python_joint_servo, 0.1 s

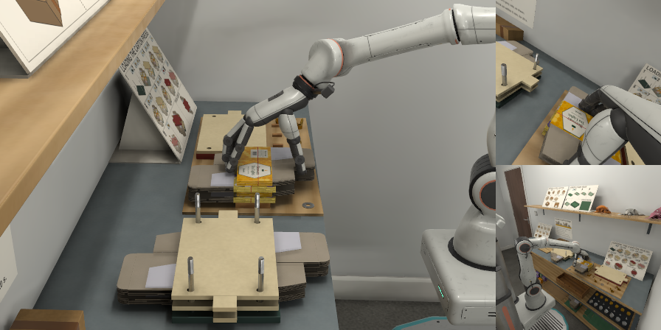R joints 19 -7 117 19 43 -46, 579 -73 82, 4 13 -99, 100 -1 4, 136, tips 21 -17 175, 30 149 177, 6 150 177, -18 151 172, -40 148 145. Torso joints 273. Base. Camera 622 1372 759, 0 -91 -42, -100 0 1
arm.servo_j([0.328, -0.120, 2.047, 0.332, 0.747, -0.804])
arm.gripper.move(0.136)
arm.move_thumb(0.021, -0.017, 0.175)
arm.move_index(0.030, 0.149, 0.177)
arm.move_middle(0.006, 0.150, 0.177)
arm.move_ring(-0.018, 0.151, 0.172)
arm.move_little(-0.040, 0.148, 0.145)
torso.move(0.273)
base.move(0.000, 0.000, 0.000)

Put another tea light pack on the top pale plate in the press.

arm.servo_j([0.328, -0.121, 2.048, 0.331, 0.746, -0.802])
arm.move_thumb(0.021, -0.014, 0.176)
arm.move_index(0.030, 0.146, 0.178)
arm.move_middle(0.006, 0.147, 0.177)
arm.move_ring(-0.018, 0.147, 0.172)
arm.move_little(-0.040, 0.146, 0.146)
